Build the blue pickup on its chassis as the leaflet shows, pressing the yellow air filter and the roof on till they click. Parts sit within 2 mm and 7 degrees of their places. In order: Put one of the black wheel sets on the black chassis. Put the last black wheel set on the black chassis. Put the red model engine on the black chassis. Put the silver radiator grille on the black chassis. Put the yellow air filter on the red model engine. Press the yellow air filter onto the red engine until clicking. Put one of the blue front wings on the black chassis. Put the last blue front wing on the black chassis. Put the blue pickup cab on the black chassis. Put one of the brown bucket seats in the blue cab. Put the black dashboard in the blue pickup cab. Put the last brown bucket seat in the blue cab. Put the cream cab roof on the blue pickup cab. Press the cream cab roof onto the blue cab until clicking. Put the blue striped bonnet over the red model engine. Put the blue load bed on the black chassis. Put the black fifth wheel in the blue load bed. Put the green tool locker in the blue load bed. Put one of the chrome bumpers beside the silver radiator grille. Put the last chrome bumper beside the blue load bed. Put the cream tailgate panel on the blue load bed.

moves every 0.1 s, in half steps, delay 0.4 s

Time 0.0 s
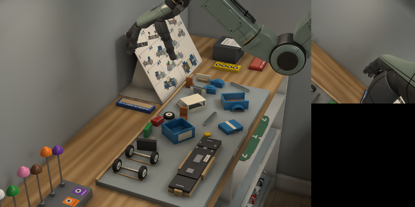C529 R489649596500600500406500535115t519487648i527625649m505626650r484626645e587641572

hold
B501500496
B503500485
B505500470
R500500504 B507500457
R500500506 B508500449
B508500447
R502500502 B508500450
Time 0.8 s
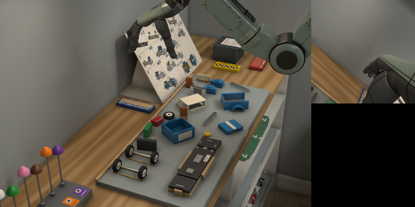C529 R490649601500600500407500538115t519487648i527625649m505626650r484626645e587641574

B507500457
R500500498 B505500468
B503500483
R498500494
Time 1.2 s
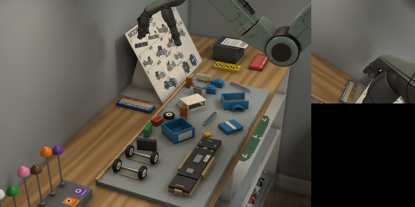C529 R496649629500600500414500551115t519487648i527625649m505626650r484626645e588641586

hold
hold
hold
hold
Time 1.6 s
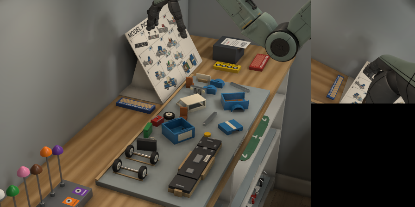C529 R501649643500600500419500558115t519487648i527625649m505626650r484626645e590641594

hold
hold
Ri501500500r500490501
Ri502500500m502500500r500456495
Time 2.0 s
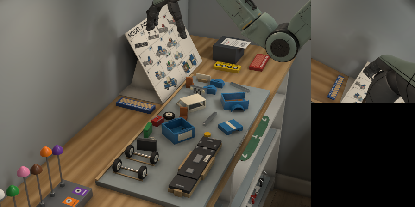C529 R501649642500600500419500558115t519487648i527625649m505626650r484626645e590642594

Ri503500500r502426464
Rm503500500r503436441
Rr503467445
Rm501500500r501495468
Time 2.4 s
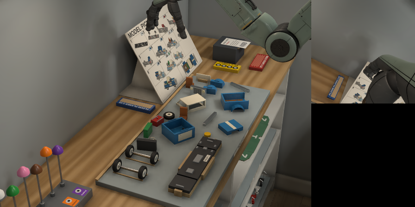C529 R501649642500600500419500558115t519487648i528625649m506626650r484611646e589642594

Rr500500489
Rr500500495
R498506490
R493518472500498500500r500500498
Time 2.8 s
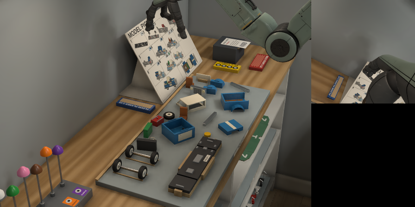C529 R501649642500600500419500558115t519487647i530625649m508626650r487548588e589642594

R488536447500496500500
R483550425500496500500
R478560413500494500500
R476564407500494500500
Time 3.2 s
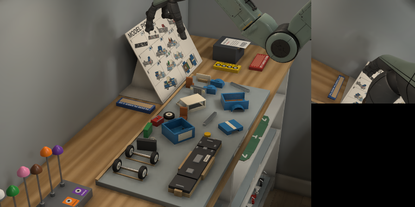C529 R501650640500600500419500558115t519487647i530625649m508626650r486548580e590642593

R478566405500494500500
R478566403500494500500
R478566403500494500500
R476566403500492502500
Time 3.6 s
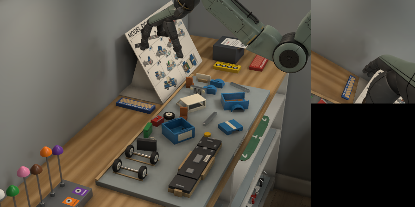C529 R496662624500600500416500555115t519487647i530625649m508626650r486548580e593646585

R476566405498492502500
R478566405498494500500
R478564405500494500500
R478566405500494502500
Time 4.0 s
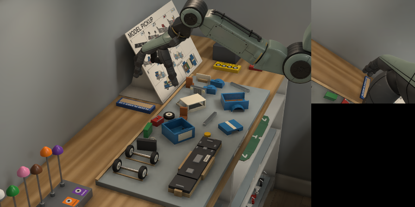C529 R491676602501600501414500551115t519487647i530625649m508626650r486548580e598650575

R478564407498494502500
R478560409498494500500
R481550423500494502500
R486538443500496502500
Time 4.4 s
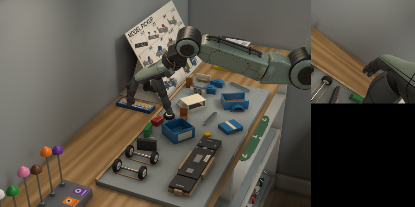C529 R486691581501600501411500547115t519487647i530625649m508626650r486548580e599651568

R493524468
R497508486
hold
hold
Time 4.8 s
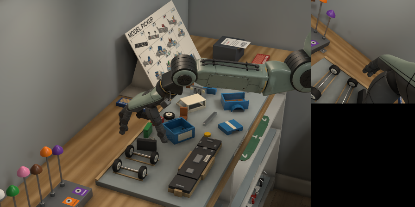C529 R482704563500600501410500543115t519487647i530625649m508626650r486548580e597650562

hold
hold
R500508502
R498518504
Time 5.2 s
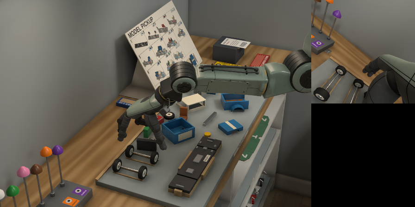C529 R481705560500600500409500543115t519487647i530625649m508626650r486548580e596649561

R498526502498500500500
R498530500
R500532500
R500528500
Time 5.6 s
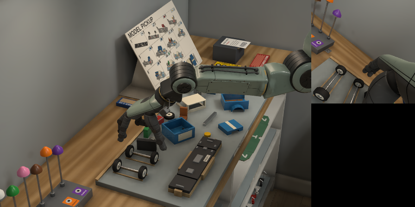C529 R481707560500600500409500543115t519487647i530625649m508626650r486548580e596649561

R500516500
hold
R500500500
hold
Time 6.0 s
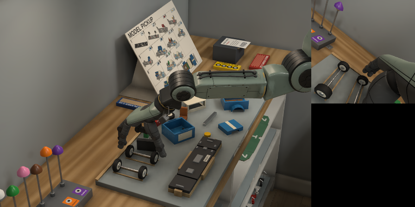C529 R481714560500600499409501542115t519487647i530625649m508626650r486548580e595649561

Rt500502501i500496501m500498500
Rt500505501i500493501m500495500
Rt500505501i500493501
Rt500505501i500495500m500495500
Ri500496500m500495500
Ri500497500m500495500
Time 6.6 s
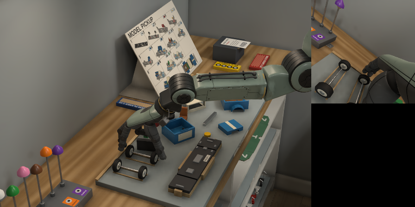C529 R481715560500600499409500542115t520488648i530623650m508625650r486548580e595649561

Ri500496500m500495500
Ri501496500m500495500
Rt500497499m500495500
Rt500495499i500496500m500495500
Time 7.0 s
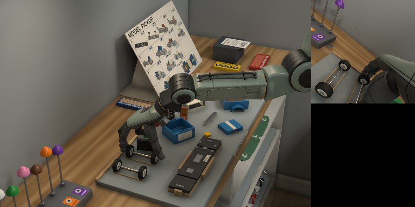C529 R481715560500600499409500543105t520493649i530615650m508618650r486548580e595649561

Ri500496500m500495500
Ri500496500m500495500
Ri500496500m500495500
Ri500496500m500495500
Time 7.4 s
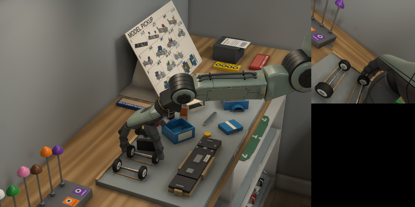C529 R481715560500600499409500543100t520492649i531611650m508612650r486548580e595649561

Ri500496500m500501500
Rt500504501i500501500m500499500
Rt500510503i500499500m500498500r500500499
Rt500514503i499496500m500494499r500500496
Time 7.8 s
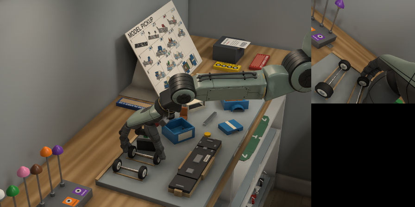C529 R481715560500600499409500542099t520488648i531607650m508607650r486548580e595649561

Rt500515503i499493500m500492499
Rr500500496
Ri500493500r500500497
Rr500500497
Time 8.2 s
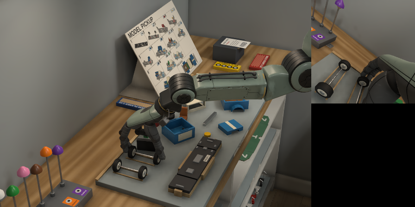C529 R481715560500600499409500542097t520490649i531607650m508607650r486548578e595649561

Rr500501497
R500496500r500501497
R500482500
R502464500r500501497
R502442500
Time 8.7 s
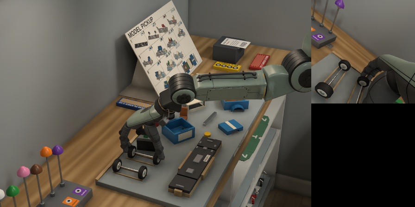C529 R481715560500600499409500543096t520492649i531606650m508607650r486548574e595649561

R506430496
R523438479r500501498
R544460460
R567490439
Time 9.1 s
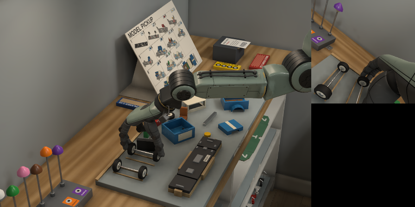C529 R481711560500600499409500543096t520491649i531606650m508607650r486550571e596649561

R583512421500502498500
R592526416
R587532420500502498500
R573534433500502498500
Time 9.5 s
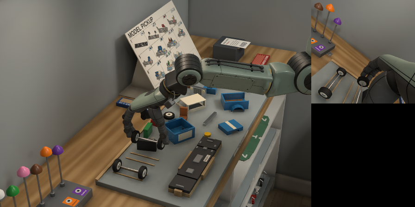C529 R486698556500600499410500543096t520491649i531606650m508607650r486551568e600651560

R556534450
R531538471
R512538489
R504524498
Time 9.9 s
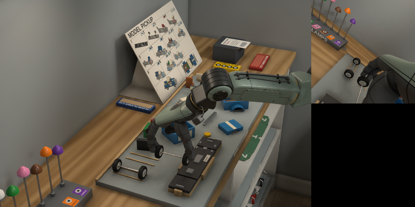C529 R504702539500600500410500544096t520491649i531606650m508607650r486551567e614656557

R500510500
hold
Rt499512502r500501500
hold
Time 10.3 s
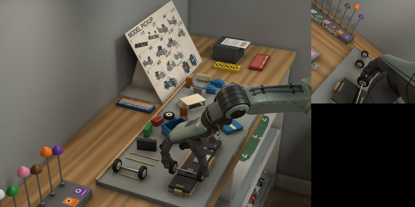C529 R512710531500600500410500544096t520491649i531606650m508607650r486551567e620657557

R500502502500502500500
R500504502
R500506500
hold
R500506500
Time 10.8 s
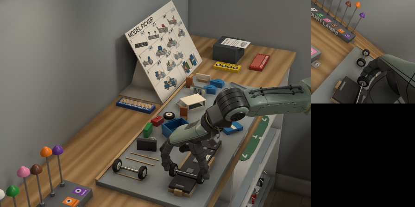C529 R512711531501600500410501544096t519491649i531606650m508607650r486552567e620657557

R500508500
R500510500
R500508500t501512503
R500506500
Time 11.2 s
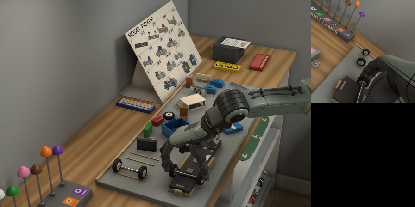C529 R512712532501600500411501545096t519491648i531606650m508607650r486552567e620657557

R500504500
hold
hold
hold
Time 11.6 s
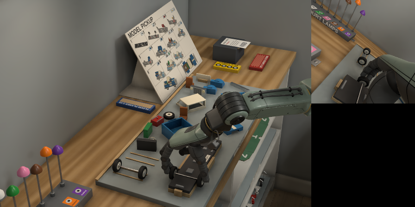C529 R512714532501600500411501545096t519491648i531606650m508606650r486552567e620657557

Rt500506501i500497500m500497500
Rt499500500i500499500m500499500
Rt500499500i500501500m500501500
hold
Rt501500500i500502500m500502500
Ri500502500
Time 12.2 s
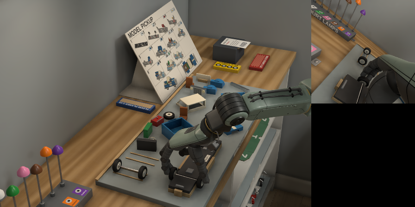C529 R512715532501600500411501545097t520490649i531606650m508606650r486552567e620657557

Rt500499500i500506500m500506500r500500501
Ri500511500m500512500r500498505
Rt500499500i500512501m500515500r500497508
Ri499509500m500512500r500497508
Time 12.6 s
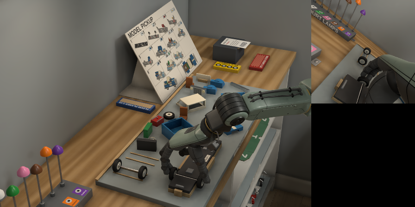C529 R512715532501600500411501545100t520489648i531607650m508608650r486552567e620657557

Ri500507499r500499506
Ri500504499r500500504
Rr500500503
hold
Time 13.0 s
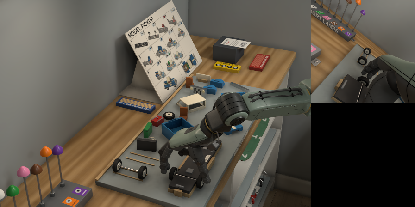C529 R512715532501600500411501545112t520488648i531619650m508619650r486550572e620657557

hold
hold
hold
hold
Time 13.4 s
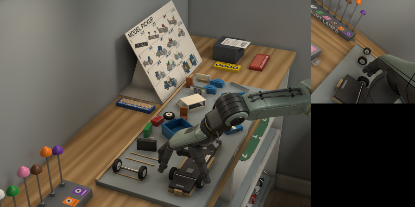C529 R512715532501600500411501545115t520487648i531626649m508625650r486549579e620657557

R500494500
R500480500
R500468500
R500460500
R500468500
R500484500
hold
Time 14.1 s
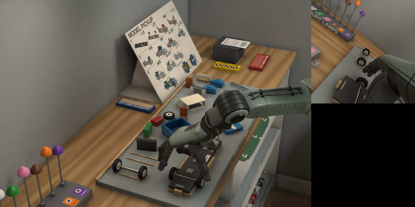C529 R512712532500600500411501545115t520487648i531626649m508625650r486549579e620657557

hold
R474502509i500499500
R443502518
R411500524500498500500
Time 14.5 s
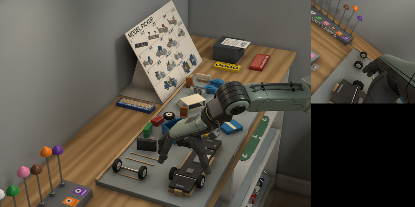C529 R512706532500600500411501545115t520487648i531626649m508626650r486549579e619657557

R389502529i500501500
R380500533500498502500
R384500533
R407500526500498502500
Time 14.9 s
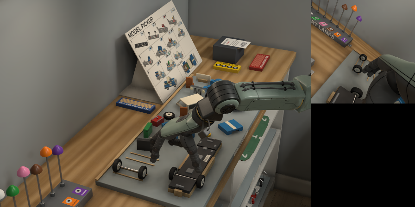C529 R504707534501600500411501545115t520487648i531624649m508626650r486549579e615656556

R433498519
R466498511
R490498504
hold
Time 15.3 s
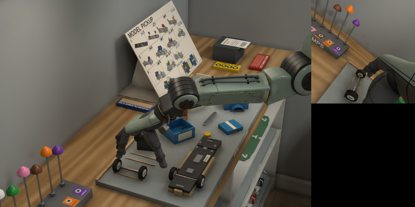C529 R479707541501600500410501543115t520487648i531625649m508626650r486549579e593647553

hold
R500518500500500502500
R498534500
R500532500500500502500
